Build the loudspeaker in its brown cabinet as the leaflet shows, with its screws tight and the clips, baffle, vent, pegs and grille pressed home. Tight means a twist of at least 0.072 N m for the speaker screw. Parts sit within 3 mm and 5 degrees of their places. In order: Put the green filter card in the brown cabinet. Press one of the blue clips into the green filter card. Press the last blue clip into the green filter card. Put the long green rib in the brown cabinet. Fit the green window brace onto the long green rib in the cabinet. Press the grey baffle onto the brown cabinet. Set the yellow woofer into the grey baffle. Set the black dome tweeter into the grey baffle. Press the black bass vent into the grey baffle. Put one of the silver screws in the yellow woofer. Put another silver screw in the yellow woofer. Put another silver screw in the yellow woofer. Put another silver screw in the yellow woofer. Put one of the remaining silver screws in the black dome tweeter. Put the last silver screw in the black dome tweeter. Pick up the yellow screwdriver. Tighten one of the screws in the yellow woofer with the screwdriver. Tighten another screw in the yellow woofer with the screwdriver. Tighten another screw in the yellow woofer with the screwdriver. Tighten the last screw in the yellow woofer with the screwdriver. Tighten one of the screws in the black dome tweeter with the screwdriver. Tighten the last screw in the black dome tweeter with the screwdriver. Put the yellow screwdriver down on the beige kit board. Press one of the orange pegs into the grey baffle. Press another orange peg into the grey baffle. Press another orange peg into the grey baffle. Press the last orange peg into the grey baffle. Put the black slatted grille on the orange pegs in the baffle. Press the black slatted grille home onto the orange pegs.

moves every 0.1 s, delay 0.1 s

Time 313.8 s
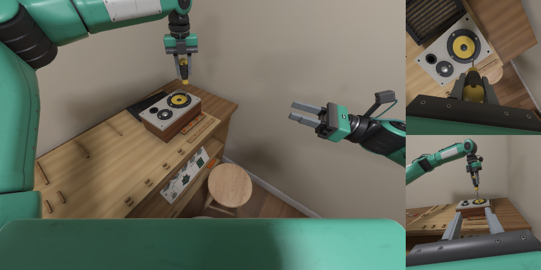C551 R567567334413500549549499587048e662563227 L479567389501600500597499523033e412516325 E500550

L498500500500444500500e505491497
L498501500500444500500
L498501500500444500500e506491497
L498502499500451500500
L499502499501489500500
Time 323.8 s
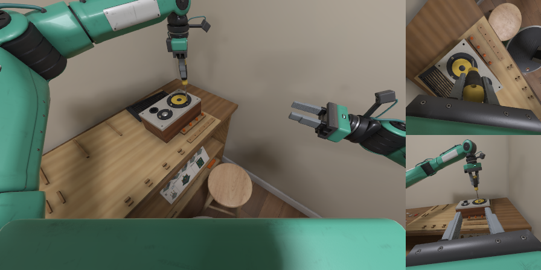C551 R567567334413500549549499587048e662563227 L478567388502600501518500402033e409524327 E500550

L500499499500443500500e505491498
L500499499500444500500
L500498500499444500500e506491498
L500499500499444500500
L500499500500444500500
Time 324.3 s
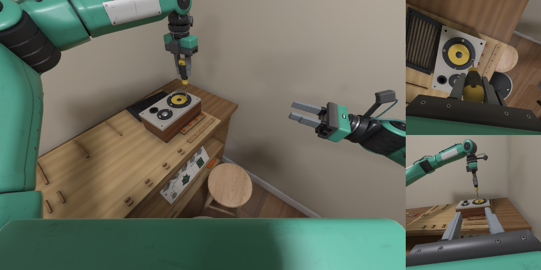C551 R567567334413500549549499587048e662563227 L479567389501600500593499464033e410519325 E500550

L499500500500444500500e504492497
L498500500500444500500
L498500500500444500500e505491497
L499501499500444500500
L499501500500443500500e505491497
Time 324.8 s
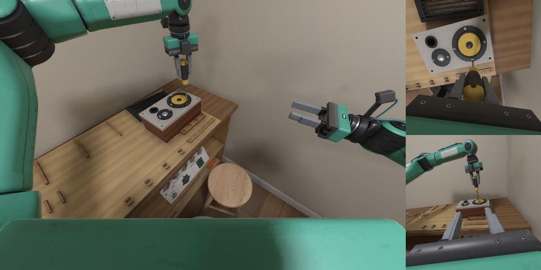C551 R567567334413500549549499587048e662563227 L478567389501600500580499560033e412514324 E500550

L499501500500444500500
L498502500500451500500
L499501499501488500500e501499499
L499501498501528499500
L500501498501550499500e497510504
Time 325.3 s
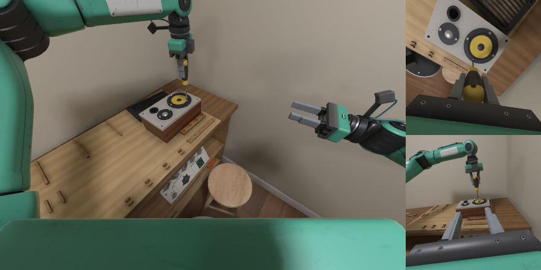C551 R567567334413500549549499587048e662563227 L478568390501600500525500597033e414511323 E500550

L500501499500554499500
L500501499500555499500e498512505
L500501498500551499500
L499501498501533499500
L499501499500514499500
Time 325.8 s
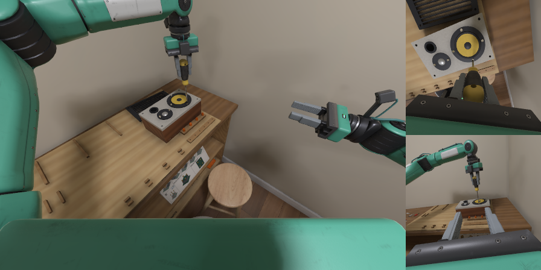C551 R567567334413500549549499587048e662563227 L479567389501600500594499534033e412515324 E500550

L499501499500504499500
hold
L500501499500505500500
L499501499500521499500
L499501498500535499500e498506502
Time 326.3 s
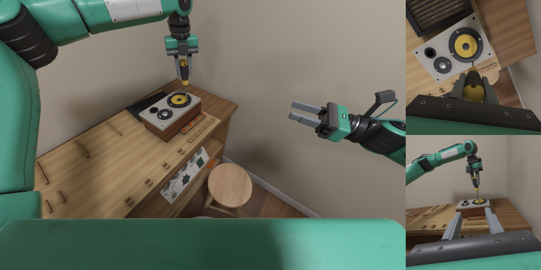C551 R567567334413500549549499587048e662563227 L479568389501600500597499525033e412516325 E500550

L499501498501528499500
L499501498501513499500
hold
hold
L500498499500497500500
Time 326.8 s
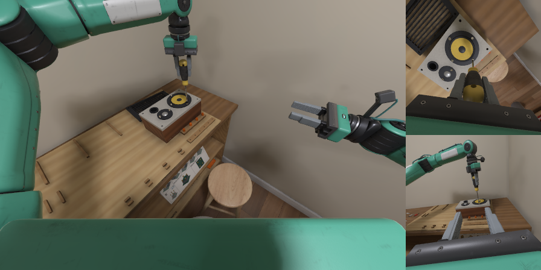C551 R567567334413500549549499587048e662563227 L479568389501600501600499496033e411517325 E500550

L500495500500493500500
L499491501500494499500
L498488504500496499500
L496490515500493500500
L495494527500488500500
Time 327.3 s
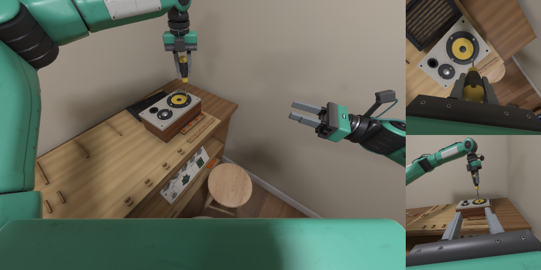C551 R567567334413500549549499587048e662563227 L479565390502600500600498504033e412516325 E500550

L495498534500485500500
L494499534501485500500e530506509
L495498527501488500500
L496497519501488500500
L497499509501475500500
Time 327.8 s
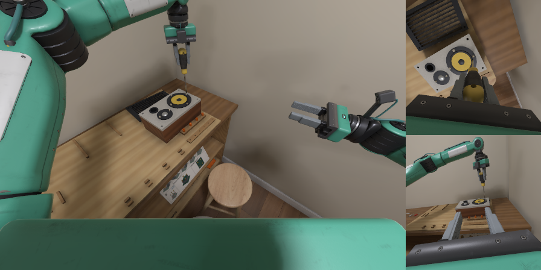C551 R567567333413500549549499587048e662563226 L476563406502600500596498529033e424519328 E500550

L498500503500460501500
L498499500500452500500e507497500
L498499499500454500500
L499498499500471500500
L499499499500489500500
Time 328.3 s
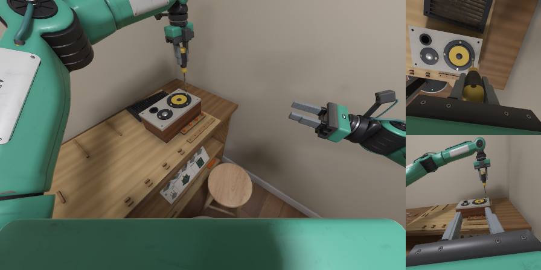C551 R567567333413500549549499587048e662563226 L475563409501600501559499581033e428519329 E500550

hold
L499499498
hold
L499501498
L499505498501500500500
L499508498
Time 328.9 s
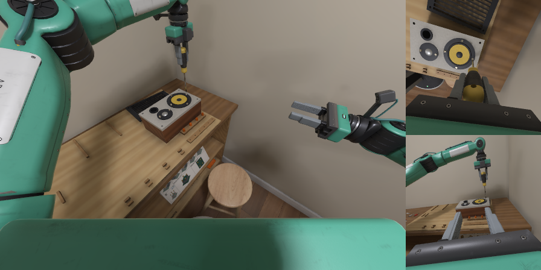C551 R567567333413500549549499587048e662563227 L475564409501600501551499586033e428519329 E500550

L498508498500504500500
L498504498500522500500
L500501498500541500500e501504501
L500501498500552500500
L499500498500554500500
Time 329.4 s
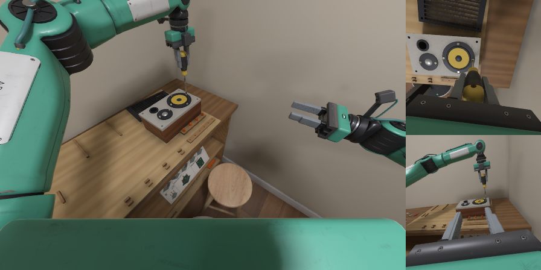C551 R567567333413500549549499587048e662563227 L475567408501600501574499567033e426520329 E500550

L499500498500554499500e500506502
L499500498500554499500
L499500498500554500500
L499500498500554500500e500506502
L498500498500554500500
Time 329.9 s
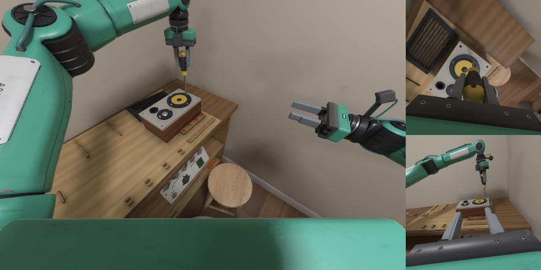C551 R567567334413500549549499587048e662563227 L475567408501600501599500485033e425523330 E500550

L498500498500555499500
L498500498500554500500e500505501
L498500498500554500500
L498500498500554500500
L498500499500554500500e502505502
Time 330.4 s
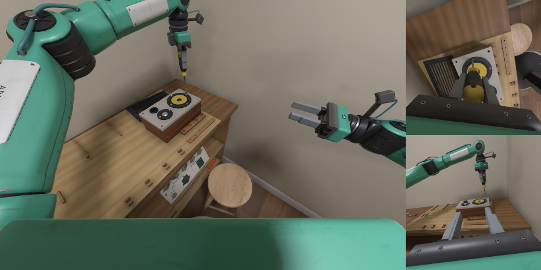C551 R567567334413500549549499587048e662563227 L475567408500600501534501406033e424525330 E500550

L497500499500554500500
L498500499500554500500e502504501
L498500500500555500500
L498500500500554500500
L498500500500554500500e503504502
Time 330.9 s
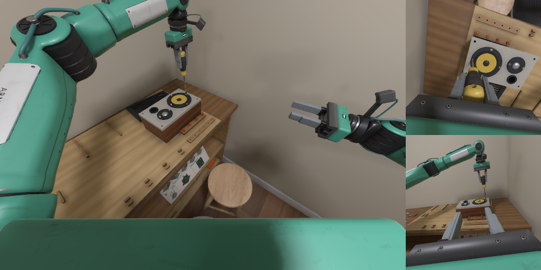C551 R567567334413500549549499587048e662563227 L475567408501600501441501420033e423527331 E500550

L498500500500554500500
L499500500500555500500
L499500500501551500500e503504502
L499500499501532500500
L498500499500512500500
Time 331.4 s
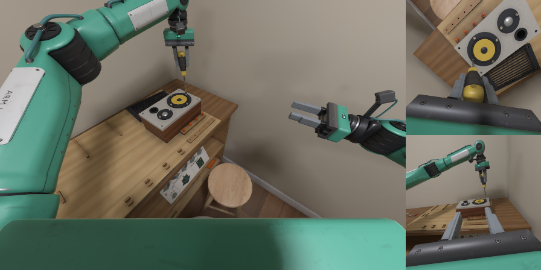C551 R567567334413500549549499587048e662563227 L474567408501600501400501503033e423529332 E500550

L498500499500502500500
hold
L499500499500499500500
L499497499500493500500
L499495499500484500500
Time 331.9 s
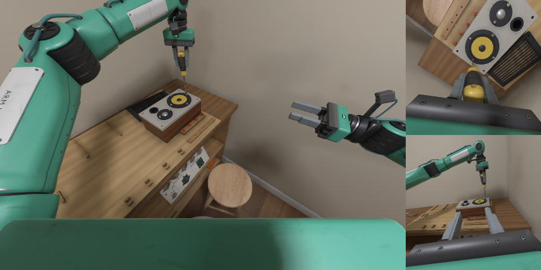C551 R567567334413500549549499587048e662563227 L474567408501600501401501514033e423529332 E500550

L498495498500467500500e503496499
L499497497500452500500e502495498
L499498497500445500500
L499499498500444500500
L499499498500444500500e502497499
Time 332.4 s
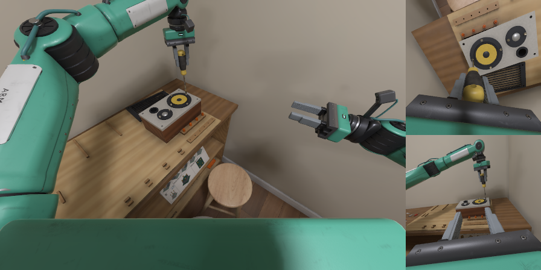C551 R567567333413500549549499587048e662563226 L474566408501600501408501461033e423527331 E500550

L500499498500444500500
L500498497501444500500
L500499498500444500500e503498498
L500499498500444499500
L500498499500444499500e505495499
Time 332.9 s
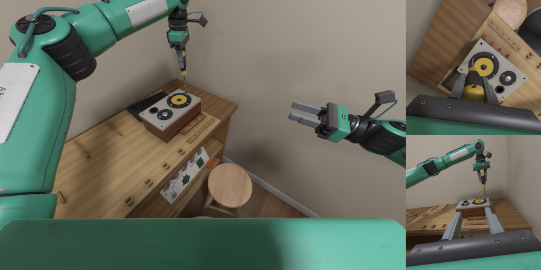C551 R567567333413500549549499587048e662563226 L475566407501600501494501400033e423526331 E500550

L500499499500444500500
L500499499500443500500
L500499499500443500500e506497500
L500499499500444500500
L500498499500444499500
